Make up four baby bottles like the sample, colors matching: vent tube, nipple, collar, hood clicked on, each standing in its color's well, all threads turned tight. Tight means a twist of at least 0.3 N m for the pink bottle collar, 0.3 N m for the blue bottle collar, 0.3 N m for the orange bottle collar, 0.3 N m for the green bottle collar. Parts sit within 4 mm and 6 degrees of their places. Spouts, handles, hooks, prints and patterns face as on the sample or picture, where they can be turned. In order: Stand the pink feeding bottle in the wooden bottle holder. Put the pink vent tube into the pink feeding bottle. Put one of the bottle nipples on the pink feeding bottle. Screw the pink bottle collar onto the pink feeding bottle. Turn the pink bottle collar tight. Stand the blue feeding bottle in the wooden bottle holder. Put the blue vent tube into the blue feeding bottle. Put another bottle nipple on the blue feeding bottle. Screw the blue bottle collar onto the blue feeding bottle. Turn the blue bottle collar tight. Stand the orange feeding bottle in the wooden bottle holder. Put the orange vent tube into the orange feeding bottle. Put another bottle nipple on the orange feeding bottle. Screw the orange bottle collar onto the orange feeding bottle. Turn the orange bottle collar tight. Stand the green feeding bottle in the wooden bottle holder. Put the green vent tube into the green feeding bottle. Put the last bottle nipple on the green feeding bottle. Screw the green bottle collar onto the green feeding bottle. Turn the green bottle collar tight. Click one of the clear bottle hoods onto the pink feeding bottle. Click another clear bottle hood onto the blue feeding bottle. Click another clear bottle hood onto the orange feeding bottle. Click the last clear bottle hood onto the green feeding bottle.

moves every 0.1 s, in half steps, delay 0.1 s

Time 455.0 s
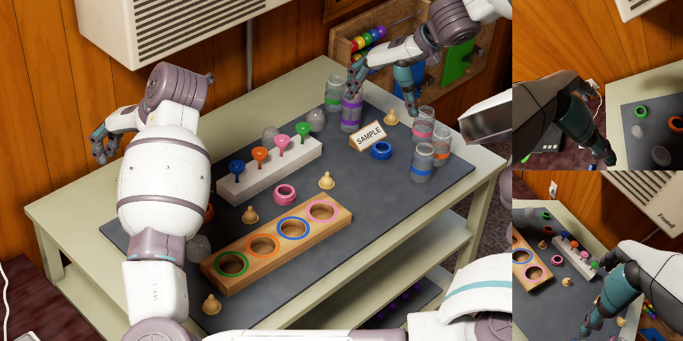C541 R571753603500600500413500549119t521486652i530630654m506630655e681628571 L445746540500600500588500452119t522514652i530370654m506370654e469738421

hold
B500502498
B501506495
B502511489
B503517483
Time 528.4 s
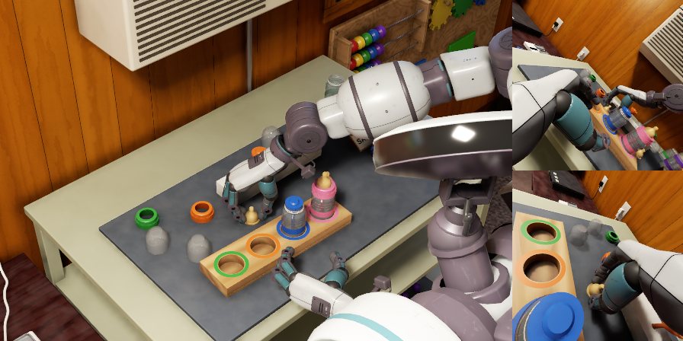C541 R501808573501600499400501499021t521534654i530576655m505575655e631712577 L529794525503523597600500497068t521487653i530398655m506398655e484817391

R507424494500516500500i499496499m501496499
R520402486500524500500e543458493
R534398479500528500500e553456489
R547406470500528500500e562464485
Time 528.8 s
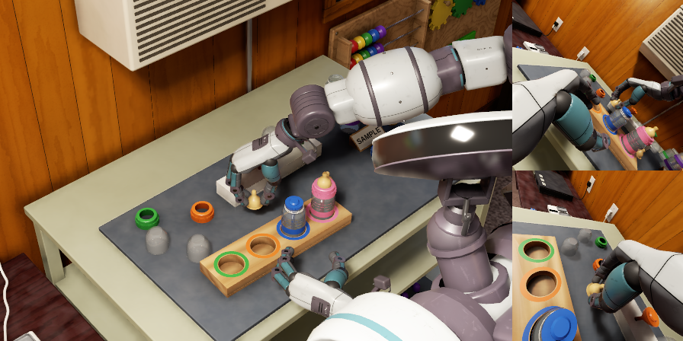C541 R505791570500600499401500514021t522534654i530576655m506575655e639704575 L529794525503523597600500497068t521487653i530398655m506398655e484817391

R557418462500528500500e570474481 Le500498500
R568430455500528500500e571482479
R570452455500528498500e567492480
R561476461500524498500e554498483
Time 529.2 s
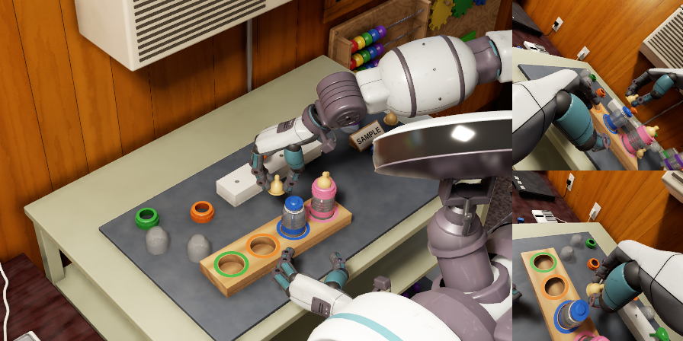C541 R519775561499600500407500536021t522534654i530576655m506575655e654700571 L529794525503523597600500497068t521487653i530398655m506398655e484817391

R543500471500516498500
hold
R504504497
hold
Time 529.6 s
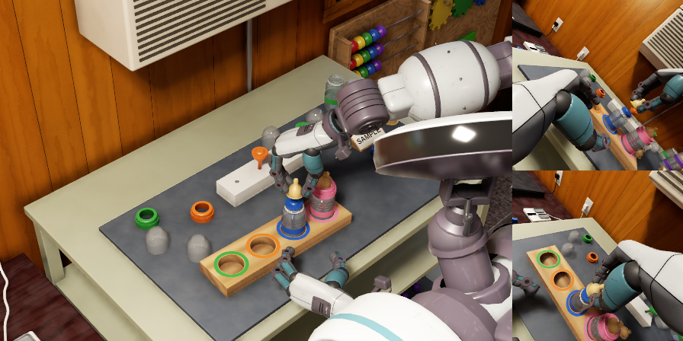C541 R523776558500600500409500541021t522534654i530576655m506575655e658701570 L529794525503523597600500497068t521487653i530398655m506398655e484817391

Rt499506498
R500508500500500498500
R500522500503500495500
R498532502
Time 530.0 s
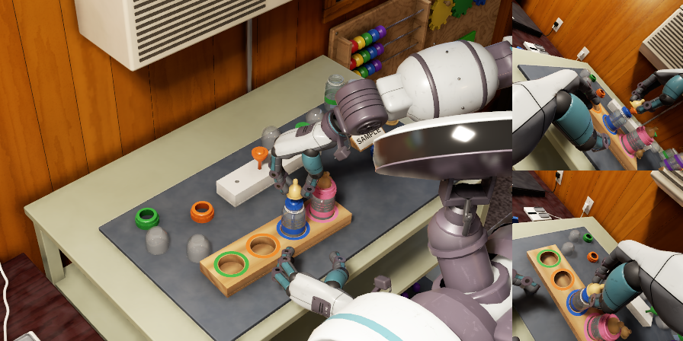C541 R523778558501600500409501540021t521534653i530576655m506575655e657702570 L529794525503523597600500497068t521487653i530398655m506398655e484817391

R498528502504500497500
R500520500
R502510498
hold
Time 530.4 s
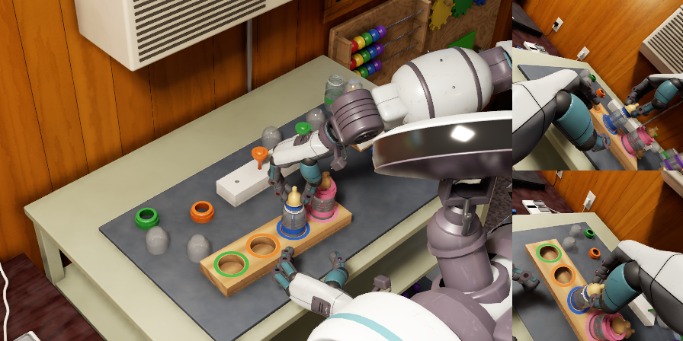C541 R523782558503600502409502540021t521534653i530576655m506575655e656703571 L529794525503523597600500497068t521487653i530398655m506398655e484817391

R500502500
hold
hold
hold
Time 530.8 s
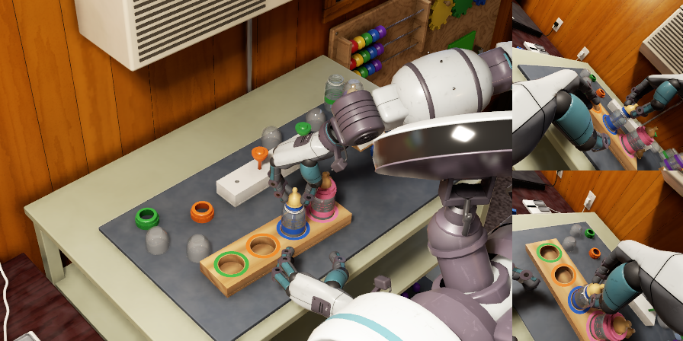C541 R523782558502600502409502540021t521534653i530576655m506575655e656703571 L529794525503523597600500497068t521487653i530398655m506398655e484817391

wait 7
Rt501503500i500498500m500498499
R500500502500498500500t500501500i500499500m500499500
Rt500499500i500501500m500501500
hold
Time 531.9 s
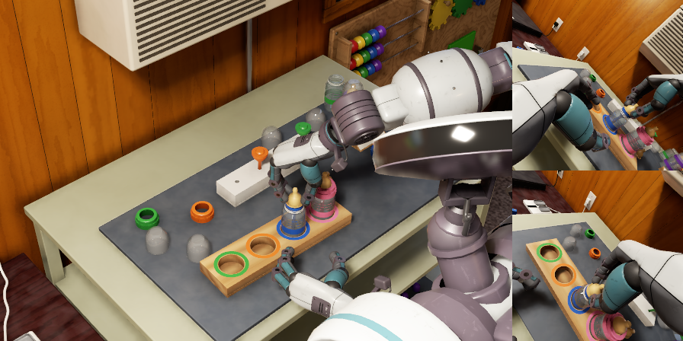C541 R523782559502600502408501540022t521533654i530576655m506575656e656703571 L529794525503523597600500497068t521487653i530398655m506398655e484817391

Rt500499500i500502500m500502500
Rm500502500
Rt500496500i500505500m500505500
R500496500t500493500i500509500m500510500
